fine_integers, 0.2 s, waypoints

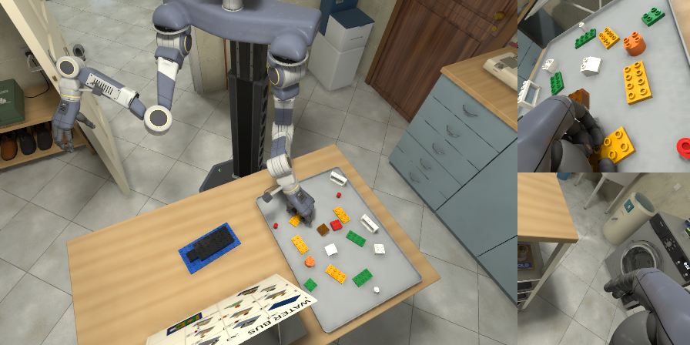R 470 -401 1041, 0 0 -100, 100 0 0, 96, tips 15 -12 123, 21 106 124, 4 106 125, -13 107 122, -28 104 102. L 393 397 866, 0 1 -100, -30 -95 -1, 8, tips 18 -30 106, 18 -62 107, 7 -43 72, -10 -40 64, -21 -39 57. Base. Camera 912 404 1845, -55 -18 -82, -36 93 4
46995,-40083,104093,-22201,-22207,41,9600,1496,-1203,12307,2111,10563,12425,395,10632,12533,-1254,10667,12163,-2815,10435,10223,39274,39733,86586,-30905,4748,-35,763,1757,-2995,10635,1793,-6187,10749,655,-4328,7191,-951,-4049,6382,-2094,-3921,5749,0,0,0

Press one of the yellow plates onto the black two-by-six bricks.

47035,-40062,104099,-22202,-22204,42,9600,1492,-1200,12307,2112,10562,12425,393,10631,12533,-1256,10666,12163,-2816,10434,10224,39364,39697,86554,-30922,4764,5,0,1819,-3633,10350,1893,-5487,10449,656,-4328,6891,-951,-4049,6082,-1994,-3921,5449,-2,7,-1
